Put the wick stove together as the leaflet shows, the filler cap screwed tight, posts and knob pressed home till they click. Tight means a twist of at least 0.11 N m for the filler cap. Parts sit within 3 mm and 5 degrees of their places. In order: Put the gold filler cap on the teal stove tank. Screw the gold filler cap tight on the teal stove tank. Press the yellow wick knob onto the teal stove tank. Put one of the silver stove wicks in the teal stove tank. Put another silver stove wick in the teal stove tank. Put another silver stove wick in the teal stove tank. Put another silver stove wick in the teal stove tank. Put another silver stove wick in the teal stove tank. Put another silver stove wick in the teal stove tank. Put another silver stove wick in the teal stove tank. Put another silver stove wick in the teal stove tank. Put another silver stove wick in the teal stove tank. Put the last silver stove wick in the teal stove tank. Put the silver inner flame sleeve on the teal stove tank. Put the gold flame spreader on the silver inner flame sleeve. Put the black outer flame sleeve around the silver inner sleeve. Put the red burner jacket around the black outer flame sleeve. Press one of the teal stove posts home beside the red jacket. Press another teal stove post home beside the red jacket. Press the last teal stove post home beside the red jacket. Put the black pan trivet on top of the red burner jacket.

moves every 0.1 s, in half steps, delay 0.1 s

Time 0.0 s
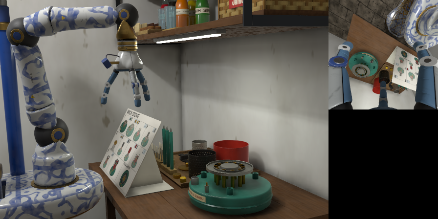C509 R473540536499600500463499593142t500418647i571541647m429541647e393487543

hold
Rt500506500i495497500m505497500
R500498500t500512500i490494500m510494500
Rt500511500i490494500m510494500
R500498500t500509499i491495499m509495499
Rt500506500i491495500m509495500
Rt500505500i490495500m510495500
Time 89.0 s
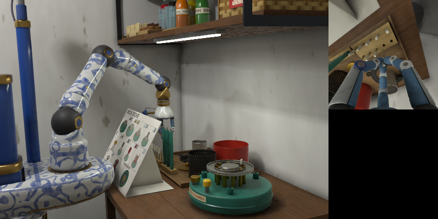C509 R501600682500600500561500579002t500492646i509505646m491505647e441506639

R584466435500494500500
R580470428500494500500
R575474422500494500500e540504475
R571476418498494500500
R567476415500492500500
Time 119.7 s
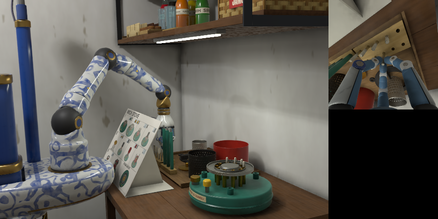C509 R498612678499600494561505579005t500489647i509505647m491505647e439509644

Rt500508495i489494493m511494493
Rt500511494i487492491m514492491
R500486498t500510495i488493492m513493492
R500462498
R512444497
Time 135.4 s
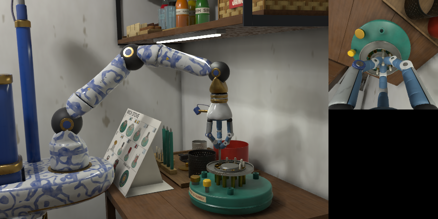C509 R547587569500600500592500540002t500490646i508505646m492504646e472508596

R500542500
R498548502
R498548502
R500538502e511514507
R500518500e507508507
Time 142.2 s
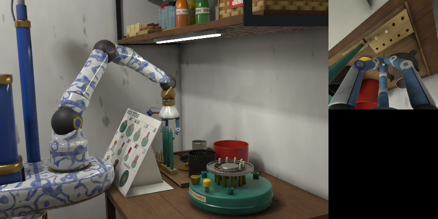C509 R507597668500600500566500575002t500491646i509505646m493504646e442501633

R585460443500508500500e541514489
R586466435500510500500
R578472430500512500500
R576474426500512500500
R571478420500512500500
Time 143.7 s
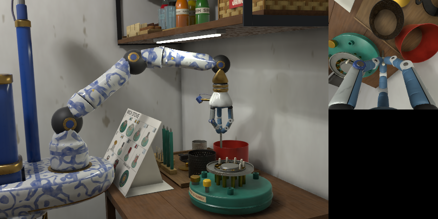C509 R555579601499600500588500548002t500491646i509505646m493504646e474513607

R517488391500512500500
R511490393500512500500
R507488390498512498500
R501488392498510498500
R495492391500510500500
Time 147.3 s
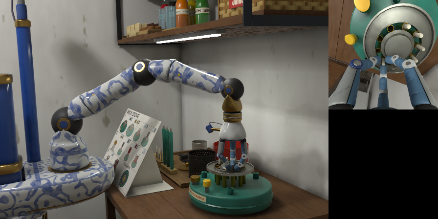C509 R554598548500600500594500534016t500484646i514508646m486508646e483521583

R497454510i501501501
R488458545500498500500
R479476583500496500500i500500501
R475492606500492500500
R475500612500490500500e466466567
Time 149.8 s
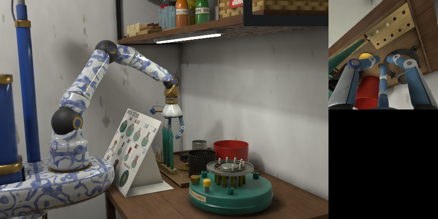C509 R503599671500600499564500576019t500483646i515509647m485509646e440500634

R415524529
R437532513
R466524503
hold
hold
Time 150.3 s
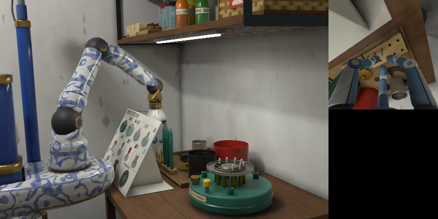C509 R488605675500600500563500578019t500483646i515509647m485509646e433498635

hold
R500518496
R498536494
R500540496
R500532498
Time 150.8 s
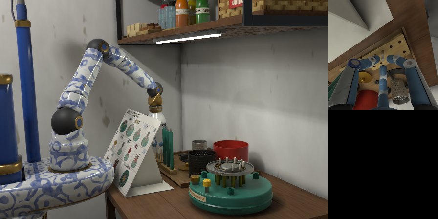C509 R489610674500600500563500578019t500483646i515509647m485509646e434500636

R500518500
hold
hold
hold
Rt500504501i495497500m503498501
hold
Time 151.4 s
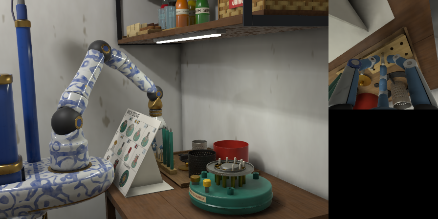C509 R489613674500600500563500578018t500483646i514509647m485509646e435501637

Rt500505500i495497499m504498500
Rt500506500i495497500m505497500
Rt500506500i495497500m505497500
Rt500505500i495497500m505497500
Rt500502499i497498498m504498498
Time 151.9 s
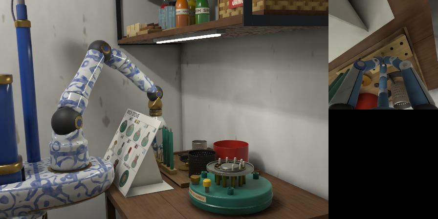C509 R489612674500600500563500578005t500491648i508505648m490506648e435501637

Rt500506496i492495494m509495494
Rt500510494i487492491m514492491
Rt500511494i486492491m514492491
R500486498i486493491
R500464498
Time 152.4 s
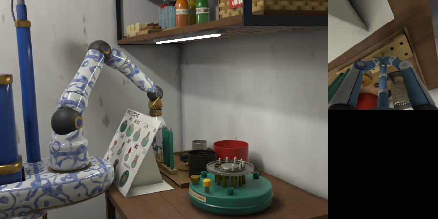C509 R489612674500600500563500578002t500491646i508504646m491505647e435501637

R502442498
R508426499
R527420494
R552422482
R569436462
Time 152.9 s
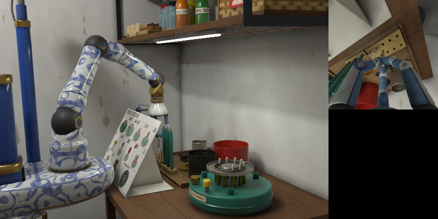C509 R494593673500600501563500578002t500491646i508504646m491505647e434496630

R577454442498500500500
R574468428e529502484
R567478417
R559484411
R554488406500498500500
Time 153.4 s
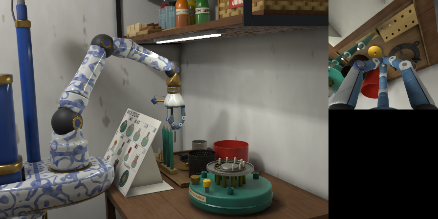C509 R513585654499600500563500578002t500491646i508504646m491505647e442495625

R550490402
R544492399i486494492m514492491
R540492399
R538492399
R537492397498498500500e522502474
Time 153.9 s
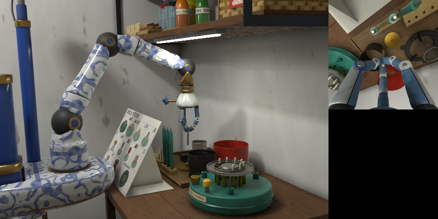C509 R525583628499600501562500578002t500491646i508504646m491505647e449495615

R533492394e522502476
R531492394e522504472
R529492394
R527492394
R527490396
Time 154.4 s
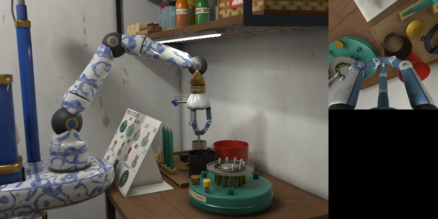C509 R533580600499600500561500579002t500491646i508504646m491505647e456496607

R527488396
R525486394498498498500
R525486394
R527486394
R525498410500500500500
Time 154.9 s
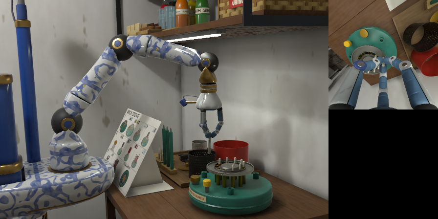C509 R540577572500600500561500579002t500491646i508504646m491505647e464500596

R519516439
R511522469e521518494
R503514488
R500504498
hold
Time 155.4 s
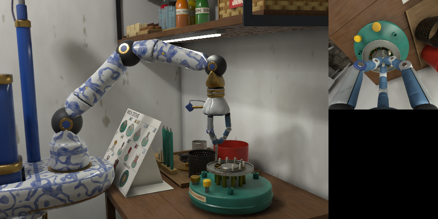C509 R543580563500600500561500579002t500491646i508504646m491505647e469504593

hold
R500512500
R500522500498500498500
R500524500
R500522502500500498500
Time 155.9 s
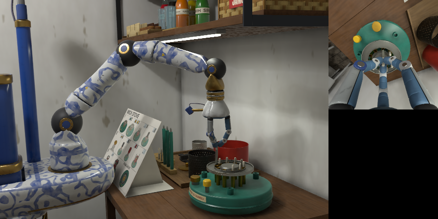C509 R543584563501600500561500579002t500491646i508504646m491505647e469504593

R498524500i486495492
R498528500
R498536500
R498546500
R498548500
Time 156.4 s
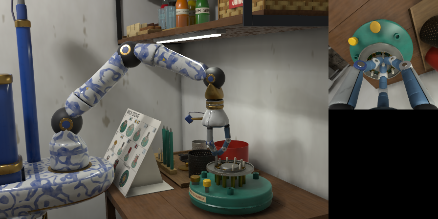C509 R543593563501600500561499579002t500492646i507505646m491505647e471506593

R498546500
R500528500
hold
hold
hold
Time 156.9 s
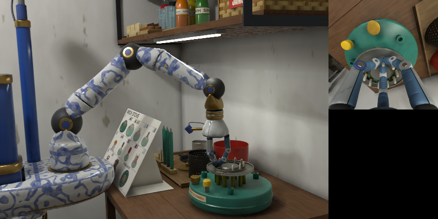C509 R542599563501600500561499579002t500492646i507505646m491505647e472507593

hold
Rt500505497i493497496m507496496
R500498500t500499500i499500500m501500500
Ri501500500m499500500
Rt500499500i501501500m499501500
Rt500498499i502501499m499501499
Rt500498499i502502499m498501499
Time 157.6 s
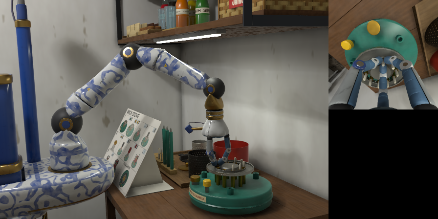C509 R543599563501600500561499579007t500489646i509505647m489506647e472507593

Rt500493500i506504500m494503500
R500496500m496502500
R498476500
R497456508
R491458539i501500500
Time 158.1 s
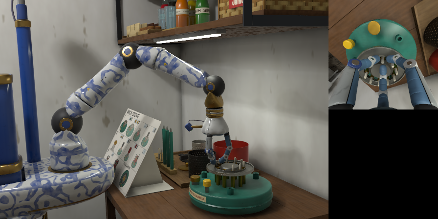C509 R542594564501600500561499579019t500482646i515509647m485508646e470505593

R484472577
R480486599
R479492607500502500500e468482550
R481496607e472488550
R483498607502502502500e474492544
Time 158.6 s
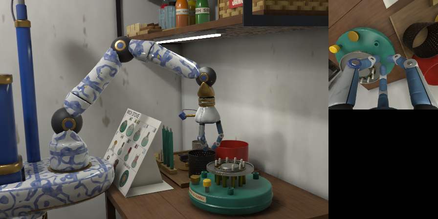C509 R537590588502600499562499579019t500482646i516509647m485508646e462500604

R481498607502502502500
R481500607
R479500607500502500500
R479500607500504500500
R477500606502504500500
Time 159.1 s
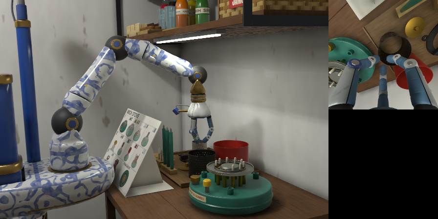C509 R532590616501600499563500577019t500482646i516509647m485508646e455498615

R475502606502502502500
R473504604502502502500e482508543
R469504604
R466504602502504500500
R462506599
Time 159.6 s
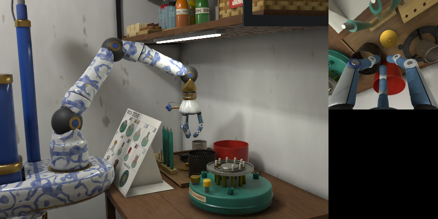C509 R524591644500600500565500576019t500482646i516509647m485508646e450500625

R454508597500502500500
R444510592500502500500
R433514581
R424520568502502502500
R414528545e451488514
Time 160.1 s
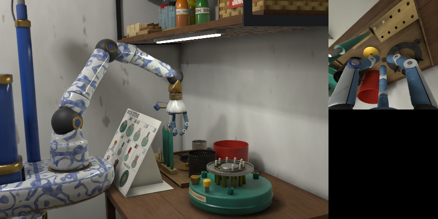C509 R508595666500600500567500574019t500482646i516509647m485508646e441500632

R410538523
R423542504
R448544492
R477528492
R492510497
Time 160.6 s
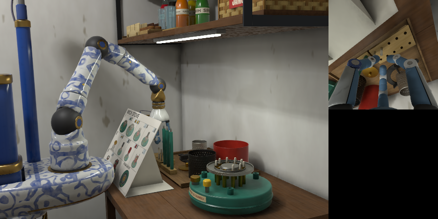C509 R492604668500600500567500574019t500482646i516509647m485508646e433497633

R498500500
R500500500500502500500
hold
R500500500500500500500
R500502498t500501500i499499500m501500500
R500518496i499500500
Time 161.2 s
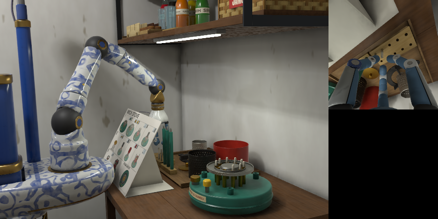C509 R491605668500600500568500574019t500482646i516509647m485508646e433497633

R500534494
R500538496
R500530498
R498516500
R498506500
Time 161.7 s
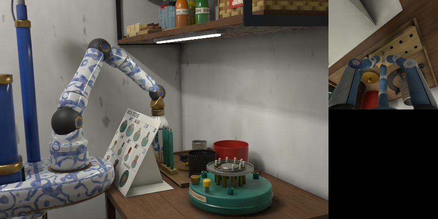C509 R491612667500600500568500574018t500483646i515509647m485508646e436500635

hold
hold
Rt500502500i498498500m502499500
R500498500t500505500i496497500m504498500
Ri496497500m504498500
Rt500505500i495497500m504498500
